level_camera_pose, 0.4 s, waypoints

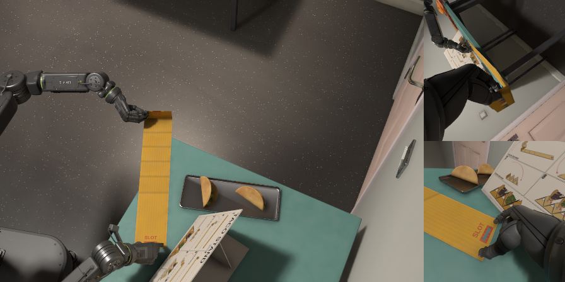R -191 1579 537, 0 91 41, 100 0 0, 43, tips 14 1 105, 14 76 106, 5 37 61, -8 34 54, -18 33 49. L -232 1559 1007, 94 34 5, 1 -17 99, 0, tips 13 -32 104, 20 -41 105, 4 -41 105, -10 -40 102, -23 -40 92. Base. Camera 1592, 0 87 50, 100 0 0
R452895384500591541600500500043t500500500i500500500m500500500r500500500l500500500 L442890502594534505501483599000t500500500i500500500m500500500r500500500l500500500 B500500500

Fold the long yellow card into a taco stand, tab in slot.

R452898385498591541600502500039t499503500i498499500m500500501r500500501 L442892498594526522501434575000t503478490i496510496m500503499r500503498
